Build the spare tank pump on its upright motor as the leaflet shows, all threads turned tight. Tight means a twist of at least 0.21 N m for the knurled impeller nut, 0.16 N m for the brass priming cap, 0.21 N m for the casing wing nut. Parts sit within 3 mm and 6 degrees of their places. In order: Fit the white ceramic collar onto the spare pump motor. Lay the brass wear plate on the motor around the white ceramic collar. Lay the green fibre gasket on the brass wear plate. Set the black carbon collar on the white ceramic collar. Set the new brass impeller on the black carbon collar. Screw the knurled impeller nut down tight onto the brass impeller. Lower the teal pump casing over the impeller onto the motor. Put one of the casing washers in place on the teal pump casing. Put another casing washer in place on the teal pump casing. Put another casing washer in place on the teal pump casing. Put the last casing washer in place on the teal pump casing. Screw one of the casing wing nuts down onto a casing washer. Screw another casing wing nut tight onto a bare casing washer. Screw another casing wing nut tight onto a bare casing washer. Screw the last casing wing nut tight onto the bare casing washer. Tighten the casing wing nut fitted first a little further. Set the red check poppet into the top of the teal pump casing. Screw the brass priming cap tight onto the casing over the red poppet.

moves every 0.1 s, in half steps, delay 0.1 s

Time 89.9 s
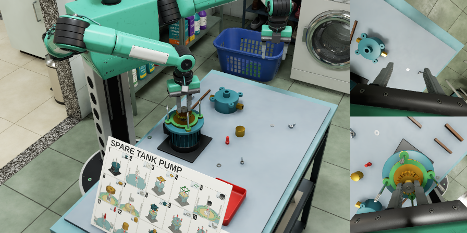C537 R499729566500600501401500487026e417636545 L589713624500600500598500481068e580670716

R497496501499614502500
R497496501499612502500e520460541
R497496501499612502500
R497496501499606502512
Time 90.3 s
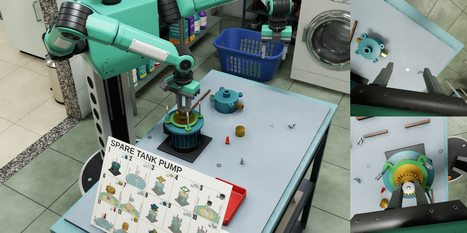C537 R500729566500600501423499564026e419628552 L589712624500600500598500481068e580670716

R497496501499568502500
R496496499499526502500
hold
R496500499500492500500
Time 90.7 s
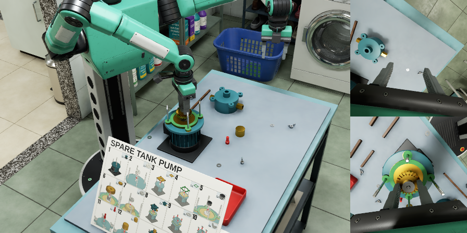C537 R500729566500600501464499593038e422623559 L590713624500600500598500481068e580670716

R497500501500454500500
R497498501500412500500
R497498501501390498500
R497498501501386498500
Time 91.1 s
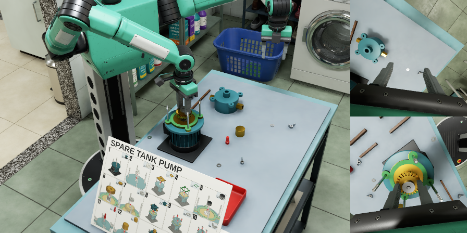C537 R500729565499600501437499578038e420626555 L590713624500600500598500481068e580670716

R496500502500388500500
R497498501500388500500
R497498501501386498500
R497498501501386498500
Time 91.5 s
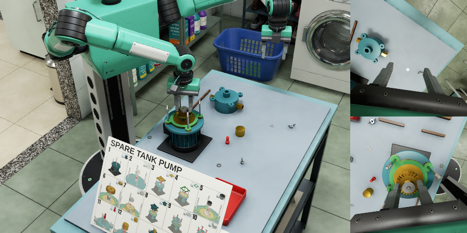C537 R499729565499600500400499507038e417635547 L589713624500600500598500481068e580670716

R496500499500386500500
R497500501500388500500e499534480
R497498501500388500500
R497498501501386498500
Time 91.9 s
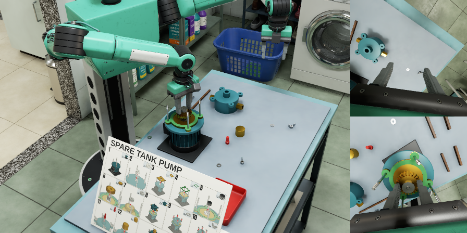C537 R499729565499600500427499431038e416643541 L589713624500600500598500481068e580670716

R496500502502386501500
R497498501500386500500e500532486
R497498501501388498500
R497498501501388498500
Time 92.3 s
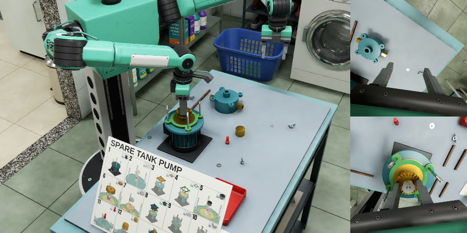C537 R499729565499600499501499400038e414649537 L589713624500600500598500481068e580670716

R497498501500386500500
R497498501500386500500e503526492
R499500502502386501500
R499498502502388501500
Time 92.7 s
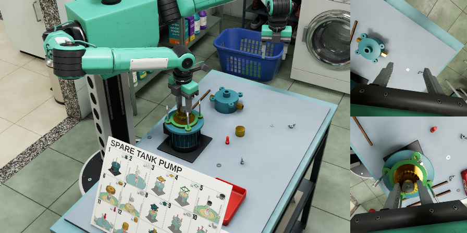C537 R499729565500600499574499433038e413655535 L589713624500600500598500481068e580670716

R497498501500388500500
R496498499501386498500e500522493
R496498502501386498500
R496498502500386500500
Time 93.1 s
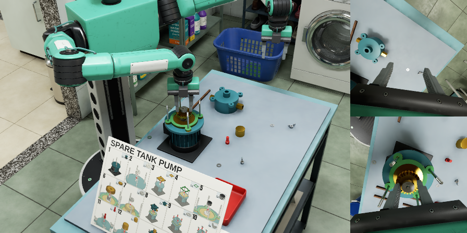C537 R500729565501600500600499508038e413660533 L590713624500600500598500481068e580670716

R497500501500386500500
R497500501500386500500e502518497
R497500501500388500500
R497496501500394500500
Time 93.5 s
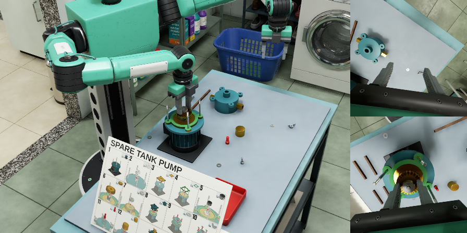C537 R499729565501600500562499579038e413665532 L590713624500600500598500481068e580670716

R497498501500432500500
R497500501500474500500
hold
R497496501500500500480
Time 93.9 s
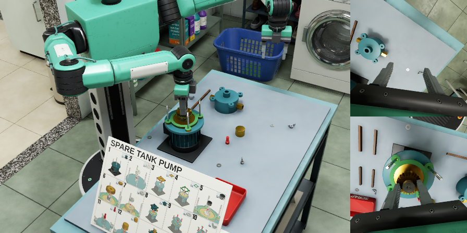C537 R499729565500600500515500599038e413667531 L590713624500600500598500481068e580670716

hold
R497498501
R497498501
hold
hold
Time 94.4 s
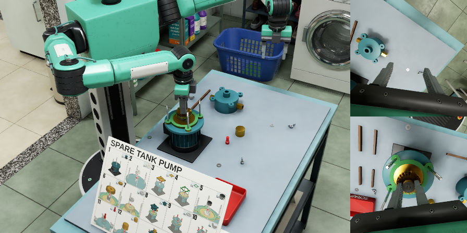C537 R500729565500600500515500599026e413667531 L589713624500600500598500481068e580670716

hold
hold
R497500501
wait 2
R497500501500546500500
R497500501500590500500e502486504
R497500501500612500500
R497500501498614499500
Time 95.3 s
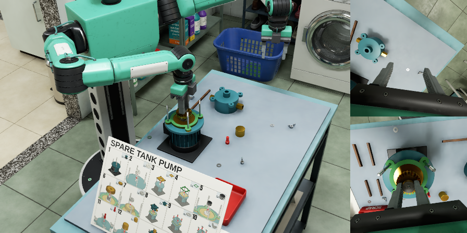C537 R500729565500600501554499584026e413666531 L589713624500600500598500481068e580670716

R497500501498614499500e501480506
R497500501500612500500
R497500501500612500500
R497500501500614500490
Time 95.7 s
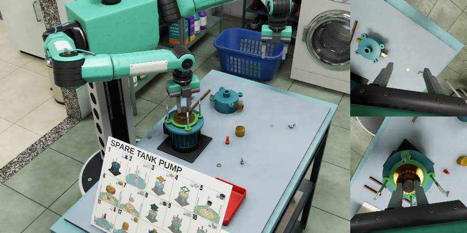C537 R499729565501600500598499518026e413662532 L589713624500600500598500481068e580670716

R497500501499614502500e508476510
R499500502499612502500
R499500502499612502500
R499500502498614499500e506474512
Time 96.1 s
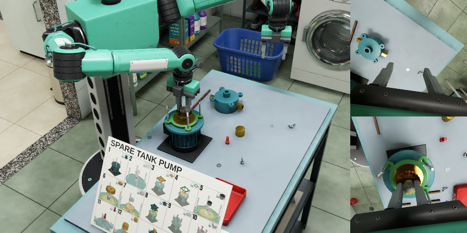C537 R499729565500600500580500440025e413657534 L589712624500600500598500481068e580670716

R499500502498614499500
R497500501498614499500
R497500501498614499500
R497500501497614501500e510470517
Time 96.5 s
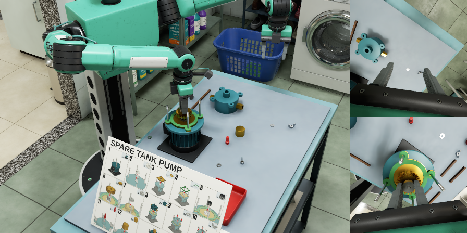C537 R499729565500600500510500401025e414652536 L589713624500600500598500481068e580670716

R497500501497612501500
R497500501497612501500
R498500499497614501500e512468521
R498500499497614501500
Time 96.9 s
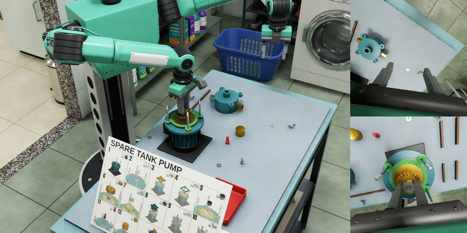C537 R499729566500600500435500424025e415645539 L590713624500600500598500481068e580670716

R497500501499614502500
R497500501499614502500e512464528
R497500501499612502500
R497500501499612502500
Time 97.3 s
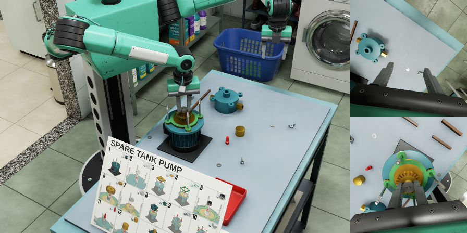C537 R499729566500600501400500497025e416638544 L589713624500600500598500481068e580670716

R497500501499614502500
R496500499499614502500
R496500499499614502500
R496500499499606502512
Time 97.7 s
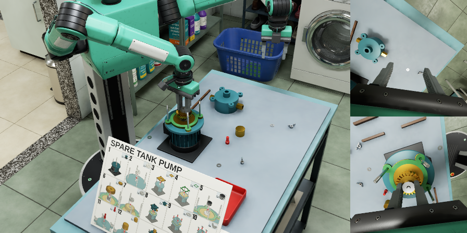C537 R500729566501600501429500571025e419630551 L590713624500600500598500481068e580670716

R496500499499568502500
hold
hold
R497498501500492500500
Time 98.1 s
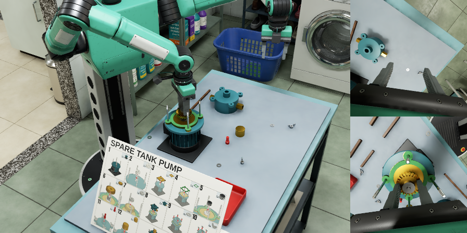C537 R499729565500600501463500593037e421625556 L590713624500600500598500481068e580670716

R496498502500454500500
R496498502500412500500
R497498501500390500500
R498498499500388500500
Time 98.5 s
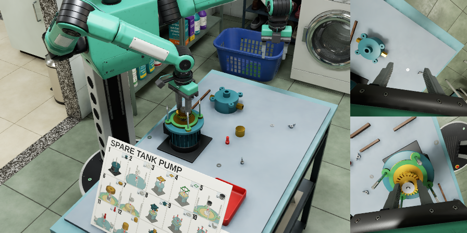C537 R499729566500600501428499570037e419628553 L590713624500600500598500481068e580670716

R497498501500388500500
R497498501500386500500
R497498501502386501500e497538473
R497500501503386499500
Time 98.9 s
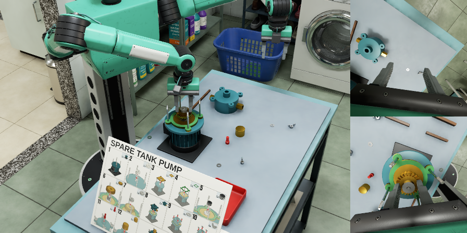C537 R499729565499600500400499495037e417636545 L590713624500600500598500481068e580670716

R497500501501388498500
R497500501501388498500
R497498501500388500500
R497498501500386500500e500532486
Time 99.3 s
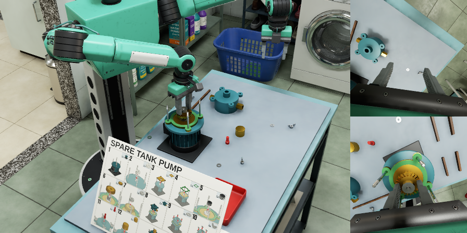C537 R499729565499600500435499424037e415644540 L589713624500600500598500481068e580670716

R499498502500386500500
R497498501501386498500
R497498501501386498500
R497500501500388500500e499530487
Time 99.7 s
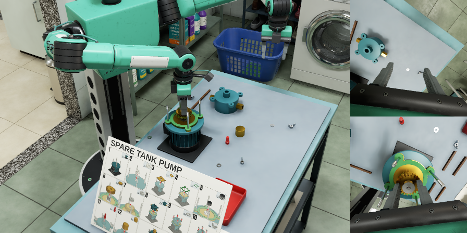C537 R499729565500600499512499401037e414651537 L590713624500600500598500481068e580670716

R496500502500388500500
R498498503502386501500e501524491
R497498501502386501500
R498498499501388498500
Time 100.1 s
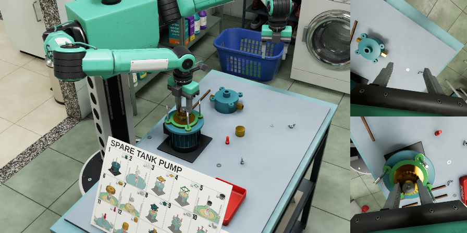C537 R500729565500600499581500442037e414656534 L590713624500600500598500481068e580670716

R496500499501388498500
R497498501500386500500e503524495
R498498503500386500500
R499498502500386500500
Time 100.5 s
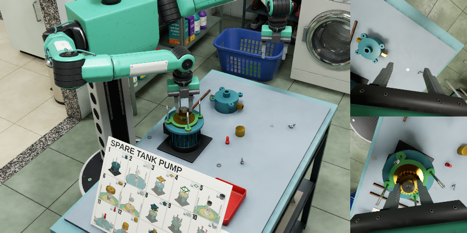C537 R500729565501600500598499520037e413662532 L589713624500600500598500481068e580670716

R497498501500386500500e501518496
R496500499500386500500
R496498502500386500500
R496498502500394500500
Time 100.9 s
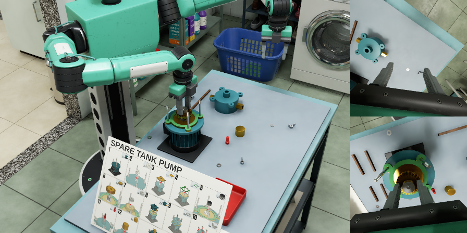C537 R499729565501600500552499585037e413665531 L590713624500600500598500481068e580670716

R497498501500434500500
R497498501500474500500
hold
R497500501500500500480
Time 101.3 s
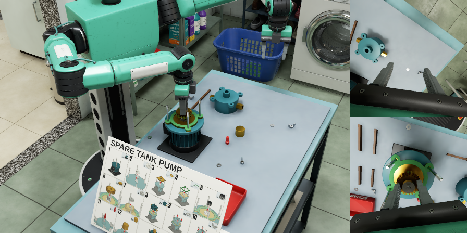C537 R499729565500600500514500599037e413668531 L590713624500600500598500481068e580670716

hold
hold
hold
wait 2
R497498501500544500500e501488503
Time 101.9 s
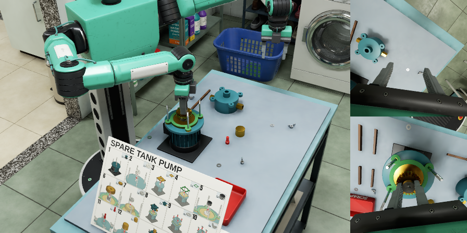C537 R500729565500600500514500599026e413668531 L590713624500600500598500481068e580670716

R497498501500590500500
R497498501500610500500
R497498501500610500500
R497498501498610499500e505482506
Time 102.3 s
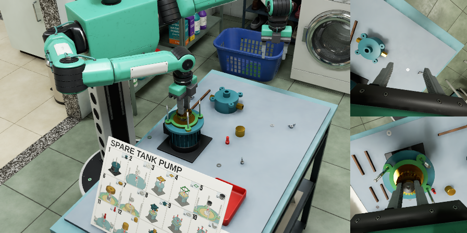C537 R499729565500600500568499573026e413666531 L589713624500600500598500481068e580670716

R497498501498610499500
R497498501500610500500e504476508
R497498501500610500500
R497498501500610500500
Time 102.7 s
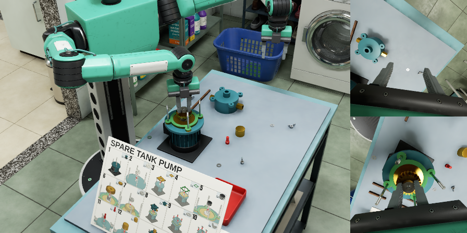C537 R499730565501600500600499502026e413661533 L589713624500600500598500481068e580670716

R497498501499610502500
R497498501499610502500e509476511
R499498502497612501500
R499498502498612499500
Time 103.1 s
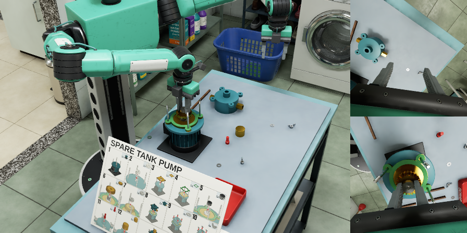C537 R499730565500600500571500430026e413657534 L589713624500600500598500481068e580670716

R497498501498610499500
R497498501498610499500e506476512
R497498501498610499500
R497498501498610499500e510470517
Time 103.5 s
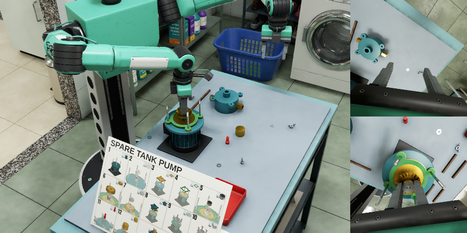C537 R499730565500600500509500400026e414652536 L590713624500600500598500481068e580670716

R497498501500604500500
R497498501500568500500
hold
hold
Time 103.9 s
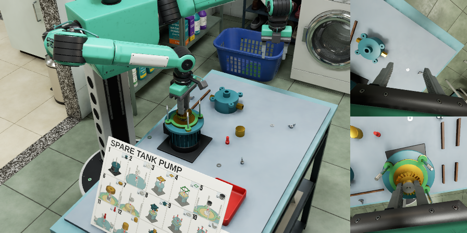C537 R499730565500600500444500417026e415646539 L590713624500600500598500481068e580670716

hold
R497498501499532502500
R497498501499564502500
R497498501497578501500e510476517
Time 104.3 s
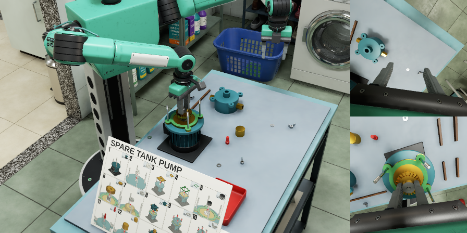C537 R499730565499600500433500426026e415646539 L589713624500600500598500481068e580670716

R497498501498574499500
R497498501500548500500
R497498501500520500500
hold
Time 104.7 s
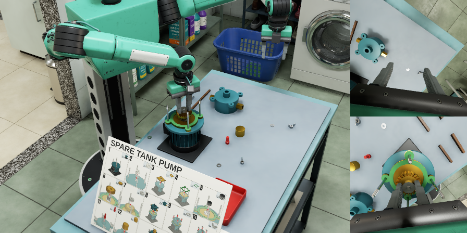C537 R499730566499600500409500459027e416642542 L589713624500600500598500481068e580670716

hold
R497498501500500500511
hold
hold
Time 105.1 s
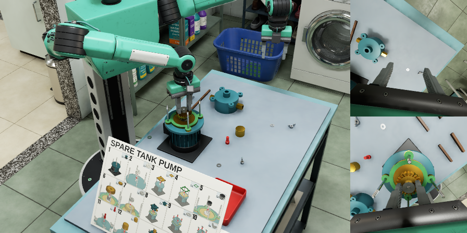C537 R499730565499600500409500460038e416642542 L590713624500600500598500481068e580670716

hold
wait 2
R497474501 L476512500500506500480
R496448499 L451526500500510500500
R492426497 L426542502500516500500
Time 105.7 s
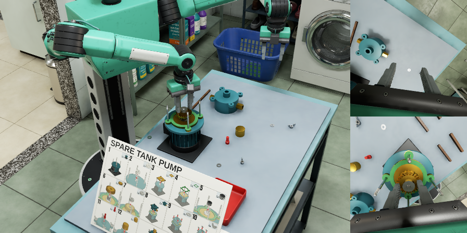C537 R499728565499600500408499460038e416641542 L588714624500600500598500479056e580670716

R484420491 L406550503500522500500
R460430477 L395556501500526500500
R435448460e429478490 L393556500500526500500e505504486
R414470448 L393558500500524500500e505500479
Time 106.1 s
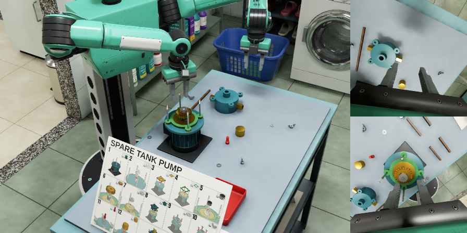C537 R494712562499600500408499460038e408635543 L568726624500600500593500463048e580673716

R404486441 L400560501500522500500
R400498441 L416562503500520500500
R400504441 L436558502500516500500
R402508442e403518486 L463548501
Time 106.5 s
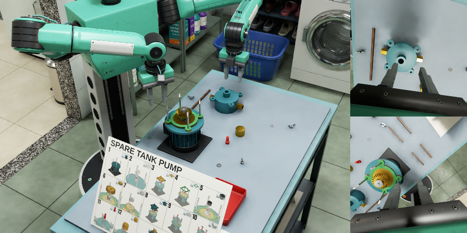C537 R475709550500600500409500460038e387634539 L549739624501600500586500449048e581674712

R402510442e404520492 L483536500499504502500
R402508442e405524497 L494518501
R403506443
R414502448 L499498502
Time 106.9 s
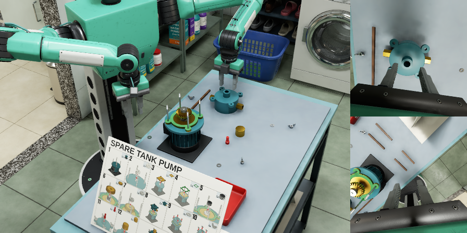C537 R454712537500600500409500460038e366639537 L545745624500600500585500447048e582676709

R427500457
R450498470
R466496482
R484496491
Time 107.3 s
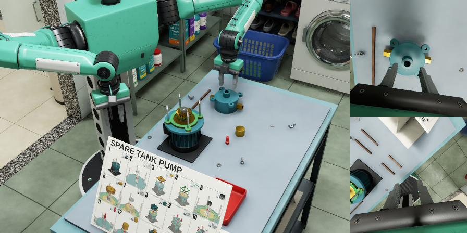C537 R441712529500600500409500460038e350645538 L545745624500600500585500447048e582676709

R494498498
hold
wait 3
R499498504
L501500503
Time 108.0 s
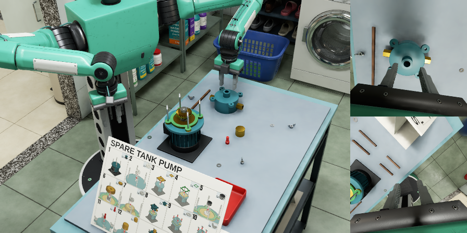C537 R440712528499600500408500460038e348645538 L545745624500600500585500447048e582676709

hold
hold
hold
L493522503
